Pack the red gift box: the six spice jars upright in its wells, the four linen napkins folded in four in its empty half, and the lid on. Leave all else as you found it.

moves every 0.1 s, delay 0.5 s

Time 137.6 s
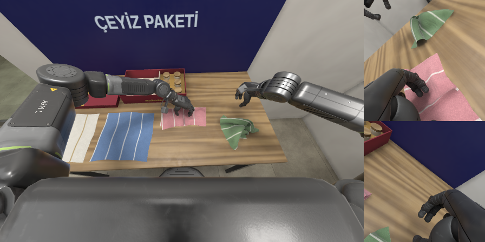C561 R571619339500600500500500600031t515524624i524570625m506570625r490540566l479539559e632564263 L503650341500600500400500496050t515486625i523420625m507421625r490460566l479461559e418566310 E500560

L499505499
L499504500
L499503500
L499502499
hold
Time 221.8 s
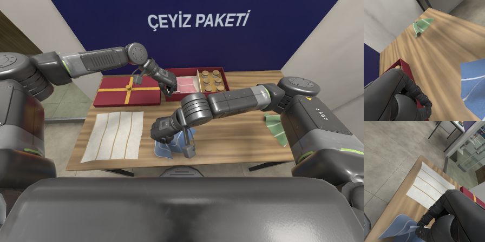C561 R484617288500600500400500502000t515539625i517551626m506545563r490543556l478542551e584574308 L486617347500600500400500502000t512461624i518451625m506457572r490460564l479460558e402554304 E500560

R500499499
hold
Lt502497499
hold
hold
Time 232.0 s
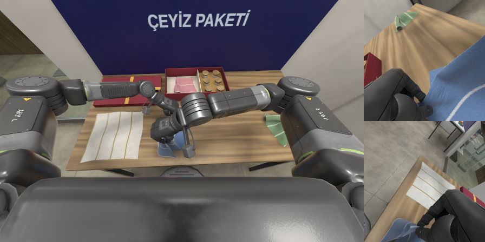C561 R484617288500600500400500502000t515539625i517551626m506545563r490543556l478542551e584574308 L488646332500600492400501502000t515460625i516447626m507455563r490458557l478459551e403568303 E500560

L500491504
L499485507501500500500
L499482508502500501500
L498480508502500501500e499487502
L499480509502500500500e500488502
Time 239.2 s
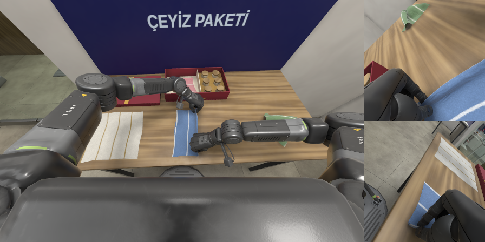C561 R519652288500600500400500502000t515539625i517551626m506545563r490543556l478542551e617580281 L521652346500600500400500503000t515460625i516447626m507455562r490457556l478458551e435575312 E500560

R498500499
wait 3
Rt502520492i503482492m500500501r500500501l500500501 Lt502480492i504520491m500501501r500500501
Rt500507496i500496497m500499505r500499502l500500503 Lt501494497i501507497m500501505r500502503l500501501
Rt500492499i499511500m500498508r500499505l501498506 Lt500509499i499489500m500502510r500502506l501502506
Rt500487500i498519501m500500506r500498505l501498505 Lt500515500i499484500m500500508r500502509l500502505
Rt500485500i498518500m500500502l500499503 Lt500516500i499483499m500500502l500501503
Rt500492500i499509500m500500502r500500502l500500502 Lt500509500i499492499m500500502l500500502
Ri500501499m500500502r500500502 Lt500502500i500499500m500500502
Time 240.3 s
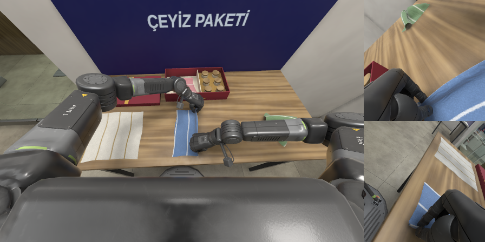C561 R519653288500600500400500502000t515539625i517551626m506545563r490543556l478542551e616581281 L521652346500600500400500503000t515460625i516447626m507455563r490457556l478458551e436575312 E500560

Ri500499500m500500502r500500502l500500502
Rm500500502r500500502 Lm500500502l500500502
Rm500500502r500500502 L499499499
Rl501499501
Rr500499501 Ll501500501
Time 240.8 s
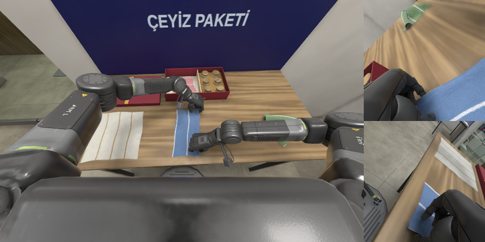C561 R519653288500600500400500502017t515525624i515570625m506543571r490541562l478540557e616581281 L521652346500600500400500503017t515475624i515430625m507456572r490460566l478461557e436575312 E500560

Rr500499501
hold
R499497499 L499497499
R500495499 L500495499
R500491499 L500491499
R501488499 L501488499
R501486499 L500486500
R502486500 L500485499
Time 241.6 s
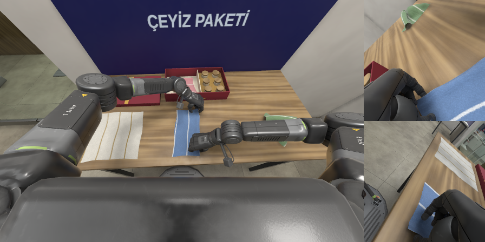C561 R519653288500600500400500502016t515525624i515569625m506543574r490540566l479539560e616581281 L521652346500600500400500503015t515475624i515432626m507457574r490460566l479461560e435575312 E500560

R502486501499502500500 L497485498499498500500
R503486503499504500500 L494485497499496500500
R504487503498508500500 L487488496498492499500e484484501
R505489505498511501500 L480489494498488499500e476480499
R506491507497514501500 L474490493497485499500e471479497
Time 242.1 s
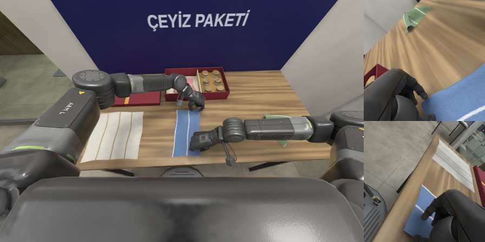C561 R520648288500600500400500502016t515525624i515569625m506543574r490540566l479539560e618578281 L521648346500600500400500503015t515475624i515432626m507457574r490460566l479461560e435572313 E500560

R507491508497514501500 L472490492497484499500
R507491507497514501500 L472491492496484499500
R507490508497514501500 L472491492496484499500
R507491508496515501500 L472491492496484499500
R506492509497515501500 L472491492497483499500e478474492
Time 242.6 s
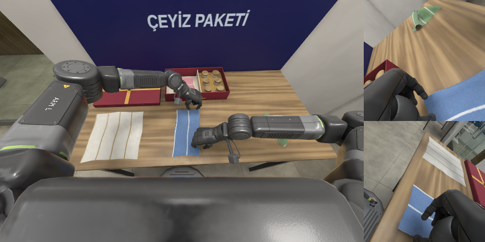C561 R522642290499600497401499514016t515525624i515569625m506543574r490540566l479539560e620576278 L516642345501600498401501490015t515475624i515432626m507457574r490460566l479461560e428566313 E500560

R506493509497515501500 L473491491496483499500e481475492
R505493509497514501500 L474491489496484499500e480479490
R504494510497514501500 L478493488496485498500e479490489
R503495511498515501500 L483495488497485498500
R503497511498516502500 L488499488497484498500
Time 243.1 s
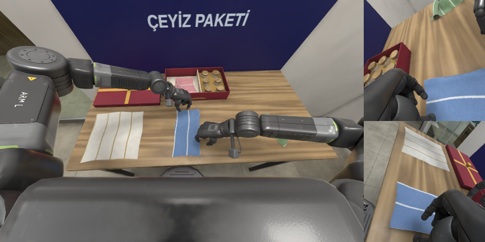C561 R526638295495600492408499539016t515525624i515569625m506543574r490540566l479539560e625574273 L502637341504600492407501462015t515475624i515432626m507457574r490460566l479461560e414555310 E500560

R502496512498516503500 L492497489498484498500
R501498513498516503500e499501499 L493500488498485497500
R500500513498516502500 L494500487498485497500
R499500514499516502500 L494500487498485497500
R499501513499516503500 L495501487498485498500
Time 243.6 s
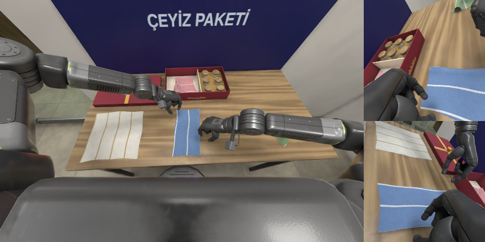C561 R528634300491599489421499561016t515525624i515569625m506543574r490540566l479539560e627573270 L491634336509599488421500439015t515475624i515432626m507457574r490460566l479461560e404547305 E500560

R499500514499516503500 L495501487499486498500
R500500513499516502500 L495500487499486497500
R499500513498516502500 L495500487498485497500
R499500514498516503500 L495500486498485497500
R499500514499516503500 L495501486498486498500
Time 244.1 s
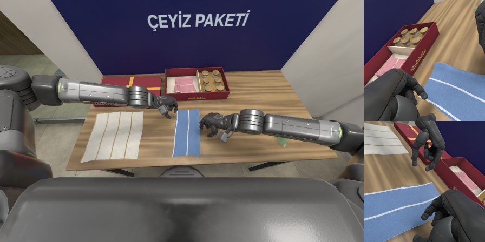C561 R528635307483598489441498581016t515525624i515569625m506543574r490540566l479539560e626576269 L489634330517598489440501420015t515475624i515432626m507457574r490460566l479461560e395558299 E500560

R500500514499516502500 L495501486499485498500
R499500512499514502500 L496500488499487498500e498510495
R499500509499511502500 L496500490499490498500e499507496
R500500506499508501500 L497500494499493499500e499503498
L499500497
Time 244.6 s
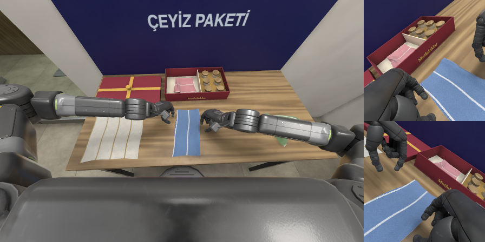C561 R528635314475597492466499594016t515525624i515569625m506543574r490540566l479539560e624581270 L487635324524597491463501407015t515475624i515432626m507457574r490460566l479461560e390567294 E500560

hold
hold
hold
R497502499500501500500t500497500i500503500 L503502499500500499500t500503500i499498500
R494505498500502501500t500491500i500509500 L507505499499499499500t500508500i500492500
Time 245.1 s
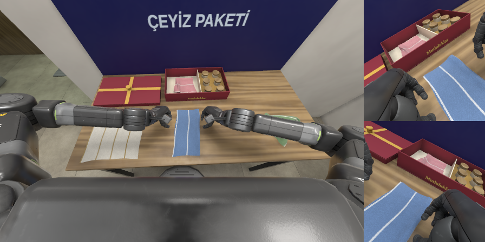C561 R528636319471596496485500599016t515525624i515569625m506543574r490540566l479539560e621585272 L485635319528596495480500402015t515475624i515432626m507457574r490460566l479461560e389572291 E500560

R491509497500504501500t500490500i500510500 L511510499499497499500t500511500i500489500
R489512496499505501500 L514512499499496499500t500508500i500492500
R488514496499506502500 L516514498499496498500
R488514496499506502500 L516514498499496498500
R490514497499505501500 L512514499499496499500
R492514497e492510502 L509514499
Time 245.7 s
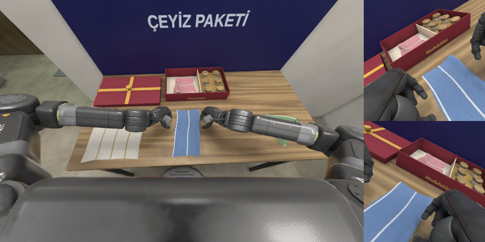C561 R527637319471595496487500599021t515522624i515572625m506544574r490540566l479539560e620586272 L486636319529595494481500402020t515478624i515429626m507457574r490460566l479461560e390573291 E500560

R495513498500502500500e495507501 L505514499
R498512499 L502512499
R499510499 L500510499
R500507500 L500507499e501502500
R500503500 Le501500501
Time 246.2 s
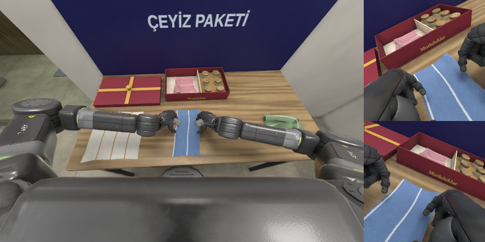C561 R521643318468595497496502600032t515515624i515579625m506544574r490540566l479539560e614594273 L493643318532595494487498401032t515485624i515421626m507457574r490460566l479461560e397581294 E500560

hold
hold
hold
hold
R500499500 L499499501
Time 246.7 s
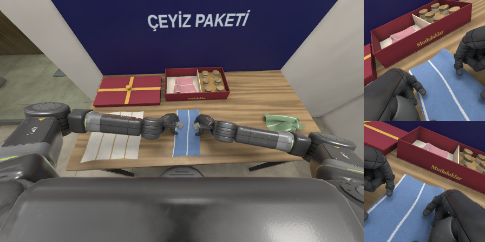C561 R520649317468595498498502600032t515515624i515579625m506544574r490540566l479539560e613597272 L495649318532595494488498401032t515485624i515421626m507457574r490460566l479461560e399585294 E500560

hold
hold
R500499500
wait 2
R500500500 L500501500
R500502500 L500502500
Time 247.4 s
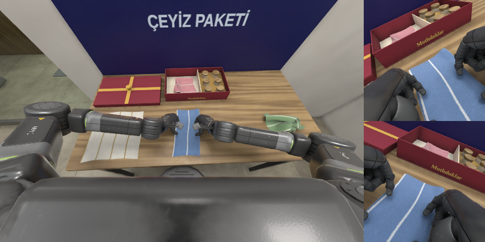C561 R520649317468595498498502600032t515515624i515579625m506544574r490540566l479539560e613597272 L495649319532595494488498401032t515485624i515421626m507457574r490460566l479461560e399585294 E500560

R500504500 L500504499
R500505499 L500505499
R500505499 L500505499
R499505500 L500505499
R499505500 L500505499
R500505500 L500506500
R500504500 L500504500
L499503500
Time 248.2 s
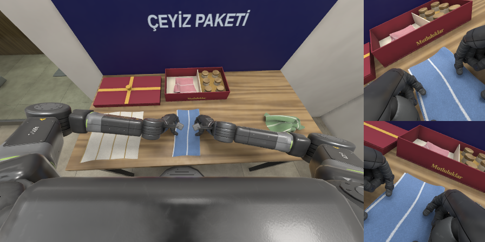C561 R520651317468595498498502600032t515515624i515579625m506544574r490540566l479539560e612597272 L495651319532595494488498401032t515485624i515421626m507457574r490460566l479461560e400586294 E500560

R500503499 L499504499
Li500499500
L499503499499499500500i500498500
R500502500
hold
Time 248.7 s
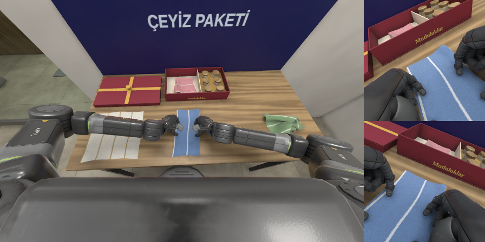C561 R520653318468595498497501600032t515515624i515579625m506544574r490540566l479539560e612599272 L495653319532595495488499401031t515485624i515422626m507457574r490460566l479461560e400587293 E500560

R500502499t500506500i500495500 Lt500495500i499504500
R500502498 L500503498
R500502497 L499503497t500495500i500505500
R500502496t500504500i500495500 L499503496t500496500i500505500
R500502496i500495500 L499503496t500496500i500505500
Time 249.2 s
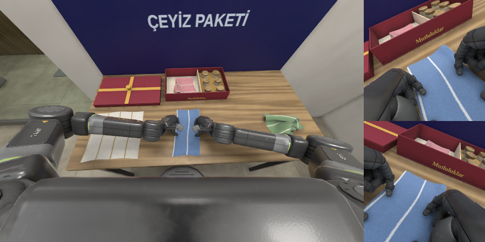C561 R520653318468595499498501600032t515515624i515579625m506544574r490540566l479539560e612599272 L495653319533594496489499401031t515485624i516421625m507457574r490460566l479461560e400588293 E500560

R501502496t500503500i500495500 L499503496t500496500i500505500
R501502496t500503500i500495500 L499503495t500496500i500505500
R500502495t500503500i500495500 L499503495t500496500i500505500
Rt500503500i500495500 L499503496t500496500i500505500
R500502496t500503500i500495500 L499503496t500496500i500505500
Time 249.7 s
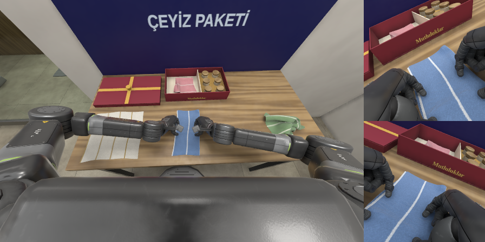C561 R520653317467595499498501600023t515521624i515575625m506544574r490540566l479539560e612599271 L495653318533594496489499401025t515480624i515425625m507457574r490460566l479461560e400588293 E500560

R500502496t500503500i500494500 L499503496t499496500i499505500
R500502496t500503500i500494500 L499503496t499495500i499506500e501499501
R501502496t500504500i500494499 L499503496t500495500i500506500
R501503496i500493499 L499503496t500495500i501507500
R500502496t499504500i500494500 L499503495t500495500i501507500
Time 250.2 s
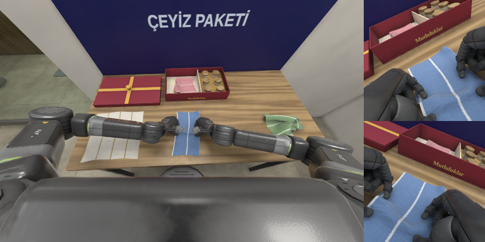C561 R520653316467595499498501600017t515525624i515570626m506544574r490540566l479539560e612599271 L495653317533594496489499401017t516475625i516430626m507457574r490460566l479461560e399588292 E500560

R500502496t499503500 L499503495t500495500i501507500
R500502496t499503500i500494500 L499503496t499495500i500507500
R500502496t499504500i500493499 L499503496t499495500i500507500
R500502496i501493499 L498503496t500494499i501508499
R500502496t500504500i501494500 L498503496t500494499i501509498
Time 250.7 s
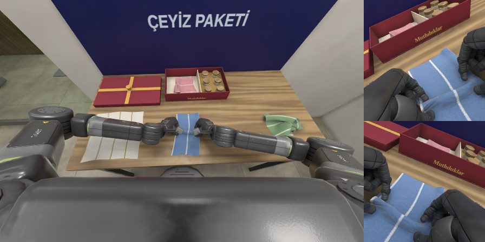C561 R520653315467595498498501600009t516530624i516564625m506544574r490540566l479539560e613599270 L495653316533594495489499401007t515468625i516437626m507457574r490460566l479461560e399588293 E500560

Rt500504500i501495500 Lt500494500i501505499
R501502497t500504500i501494499 L499503497t499497500
Rt499504500i501493498 L499503498t500490497i502513496m500500499r500500499l500500499
Rt499505500 Lt501483493i503521492m500500497r500500497l500500497
R500502499t499505500i500498500 Lt502478491i505527489
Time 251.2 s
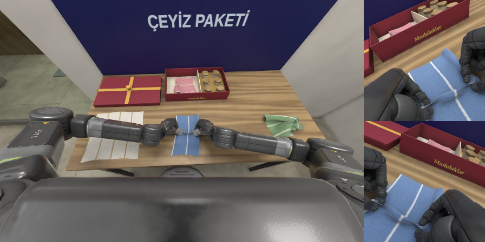C561 R520653313467595498498501600000t516535624i516556626m506544574r490540566l479539560e613600269 L495653314533594495489499401000t515462625i516445627m507457574r490460566l479461560e399588292 E500560

Rt500505498i501494498 Lt501478491m500500497r500500497l501500497
Rt500512496i502485495m500500498r500500498l500500498 Lm500500497r500500497l501499498
Rt501519492i504477491m500500497r500500497l501500497 Li505525489m500500497r500500497l501499498
Rt501522491i504476490m500500497r500500497 Lm500500497r500500497l500500498
Rm500500497r500500497l501501497 Lm500500497r500500497l500500498
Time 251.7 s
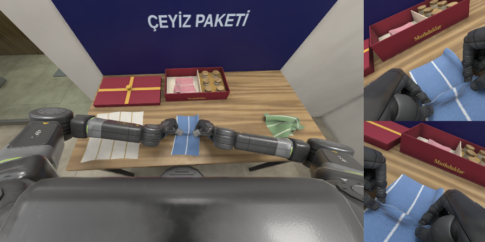C561 R520653313467595498498501600000t516539625i517554626m506544574r490540566l479539560e613600269 L495653314533594495489499401000t516461625i518446627m507456572r490460564l479461558e399589292 E500560

Rm500500497r500500497 Lm500500497l500500498
Rt502522491m500500497r500500497l500500498 Lm500500497r499499498l500499498
R501500500m500500497r500500497l500500498 L499501499m500500497
R501498500m500500497l500500498 L499498499m500499498l500499499
R500494500m500500497r500501497l500501498 L499494500m500499498r500499499l500499499
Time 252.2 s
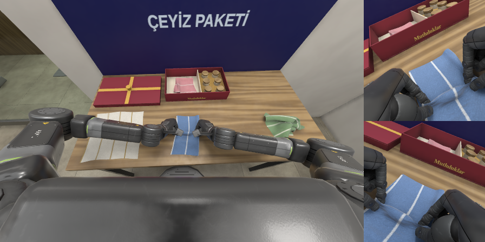C561 R520653313467594498498501600000t516539625i516553626m506544571r490540563l479539557e613600269 L495653314533594495489498401000t515461625i516446626m507456568r491460560l479460554e399589292 E500560

R500490500i504477490m500500497l500501498 L499490501
R500487501m500501498 L499488501r500498499
R500486501m500501498r499501499l500501499e503493506 L499487501
R500486501 L500487501
R500487501r500502499 L500486501e499491505
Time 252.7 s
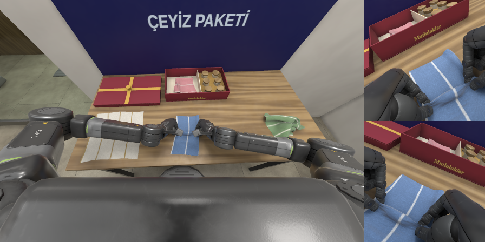C561 R520653313468595498498502600000t516539625i517553626m506544566r490540559l479540553e613599269 L495653313532594495489498401000t515461625i516446626m507456564r490459557l478459552e399588292 E500560

R500487501 L500487501
R500487501 L500487501
R500489501 L500489501
R500491501 L499491501
L499495500
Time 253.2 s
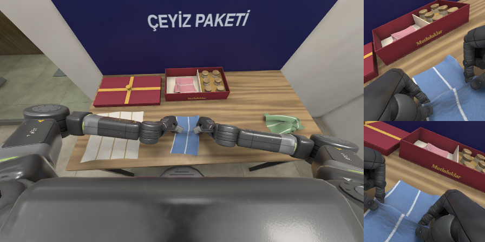C561 R520647313468595498498502600000t516539625i516553626m506545563r490542556l478541551e614597271 L495647314532594495489498401000t515461625i516446626m507455563r490458556l478458551e398586293 E500560

hold
hold
R499495501 L500495501
R499490502500499500500 L499490502
R498483504 L498483503501499500500
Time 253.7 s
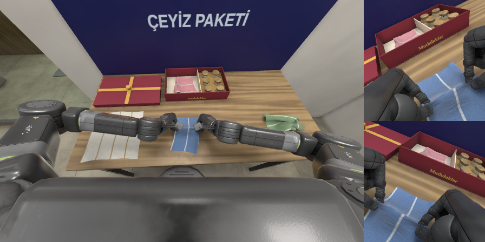C561 R520641314468595498498502600000t516539625i516553626m506545563r490543556l478542551e614595272 L494642315532595495489498401000t515461625i516446626m507455563r490458556l478458551e398583294 E500560

R498479505501498500500 L498479504
R498477505 L498477504501499500500e499485505
R498477505 L498477505
R498477506500499501500 L498477505501499500500
R497478507501498501500e500488511 L498478506
R497478510501498500500 L497478508500498500500
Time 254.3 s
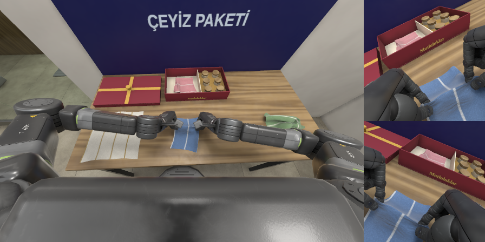C561 R520638314468595497497502600000t516539625i516553626m506545563r490543556l478542551e614594274 L494638315532595495489499401000t515461625i516446626m507455563r490458556l478458551e397581295 E500560

R496478512500498500500 L496479510500498500500
R495479515500498500500 L495479512500498500500
R494481516500498500500 L495480514500498500500
R494482517500498500500 L494482514500497500500e498484502
R494482516500498500500 L494482514
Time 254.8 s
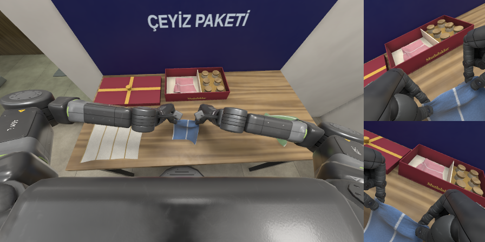C561 R519627318467594498494500600000t516539625i516553626m506545563r490543556l478542551e614589278 L493627318532595497491500400000t515461625i516446626m507455563r490458556l478458551e396574297 E500560

R495485513500498500500 L495485512500498500500
R497488510 L497489509
R499493505500499500500 L499494504
hold
L500498499
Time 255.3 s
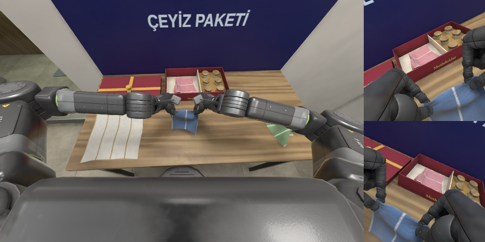C561 R516617325467594497491500600000t516539625i516553626m506545563r490543556l478542551e611584285 L491617324532595498495500400000t515461625i516446626m507455563r490458556l478458551e395567297 E500560

hold
hold
hold
hold
B507500500
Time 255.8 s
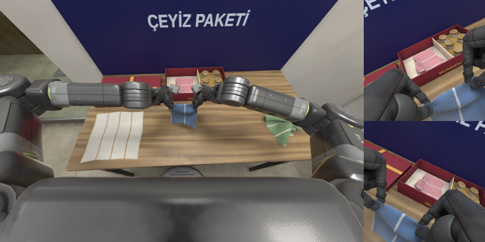C561 R515613329467594496488501599000t516539625i516553626m506545563r490543556l478542551e610582288 L490613328532595499497500400000t515461625i516446626m507455563r490458556l478458551e394564297 E500560

B520500500
B535499500
B545499500
B549499500
B545499500
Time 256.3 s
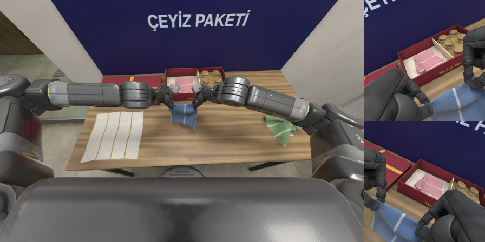C561 R515613329467594496488500599000t516539625i516553626m506545563r490543556l478542551e610582288 L490613328532595499497500400000t515461625i516446626m507455563r490458556l478458551e394564297 E500560

B533499500
B516500500
hold
R499497493
R499499498501500500500
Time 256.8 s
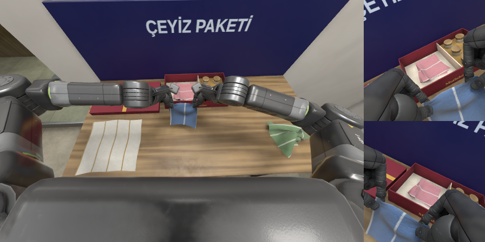C561 R515613330467594496488501599000t516539625i516553626m506545563r490543556l478542551e610582288 L490613329532595499497500400000t515461625i516446626m507455563r490458556l478458551e394564297 E500560

hold
hold
hold
hold
hold
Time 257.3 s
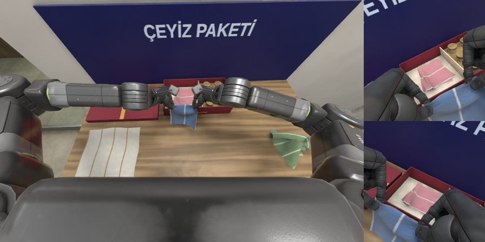C561 R515612328467594496488500599000t516539625i516553626m506545563r490543556l478542551e610582288 L490612327532595499497500400000t515461625i516446626m507455563r490458556l478458551e394564297 E500560

hold
hold
hold
hold
hold
